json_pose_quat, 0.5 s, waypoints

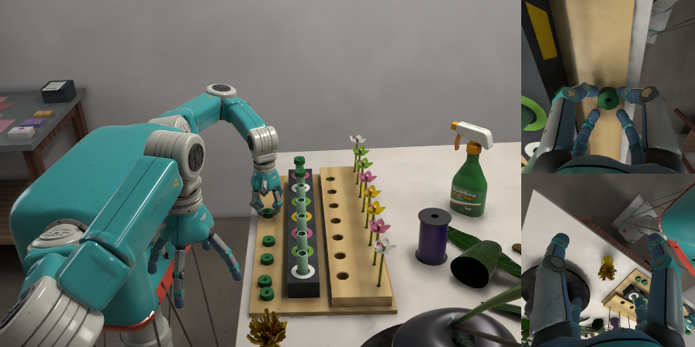R 270 -261 310, 0 0 -100, 0 100 0, 126, tips 0 -73 123, 72 0 123, 0 72 123, -72 0 123. L 254 362 38, -1 0 -100, -59 -80 0, 38, tips 0 25 123, 26 0 123, 0 -26 123, -27 0 123. Base. Camera 562 -931 869, -21 85 -47, 98 20 -7
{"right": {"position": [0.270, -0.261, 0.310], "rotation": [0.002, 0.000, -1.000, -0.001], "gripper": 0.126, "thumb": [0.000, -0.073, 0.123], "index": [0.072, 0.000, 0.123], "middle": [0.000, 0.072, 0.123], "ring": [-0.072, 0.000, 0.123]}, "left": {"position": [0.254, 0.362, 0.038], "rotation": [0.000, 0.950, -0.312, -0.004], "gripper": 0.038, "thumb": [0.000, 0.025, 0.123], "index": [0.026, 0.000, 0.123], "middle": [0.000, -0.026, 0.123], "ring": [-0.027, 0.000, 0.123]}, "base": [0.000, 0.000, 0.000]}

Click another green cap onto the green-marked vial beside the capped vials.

{"left": {"position": [0.253, 0.363, 0.038], "rotation": [0.000, 0.950, -0.313, -0.003], "gripper": 0.025, "thumb": [0.000, 0.020, 0.123], "index": [0.019, 0.000, 0.123], "middle": [0.000, -0.022, 0.123], "ring": [-0.019, 0.000, 0.123]}}
